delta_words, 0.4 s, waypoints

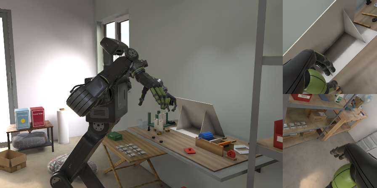R 45 184 992, 0 100 0, 85 0 -52, 96, tips 15 -12 123, 21 106 124, 4 106 125, -13 107 122, -28 104 102. L 223 368 1766, 0 100 -1, -94 0 -33, 18, tips 15 -30 124, 24 -63 125, 6 -63 125, -10 -40 67, -21 -39 59. Base. Camera 571, 0 14 99, 100 0 0

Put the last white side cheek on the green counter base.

R right 2 down 2 near 3 tipaway 0t500500500i500500500r500500500 L right 2 near 3 tipaway 0 open 1t500500500m500500500r500500500l500500500 B524476597
